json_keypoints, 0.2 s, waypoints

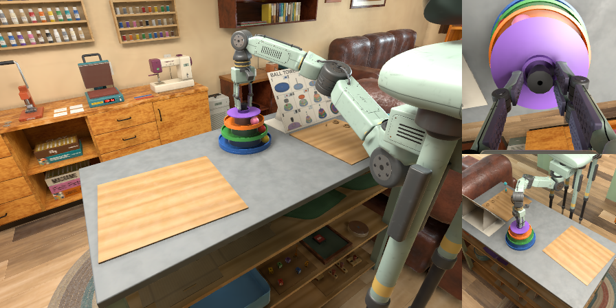R 819 161 185, 0 0 -100, 8 100 0, 41. Base. Camera -119 620 521, 81 -33 -48, -41 -91 -6
{"arm": {"points": [818.7, 160.7, 305.0, 816.6, 130.8, 184.8, 821.5, 191.5, 185.1]}, "base": [0.0, 0.0, 0.000]}

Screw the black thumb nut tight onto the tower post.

{"arm": {"points": [819.1, 161.5, 304.9, 831.3, 134.1, 184.8, 807.1, 190.1, 185.0]}, "base": [0.0, -0.1, 0.000]}
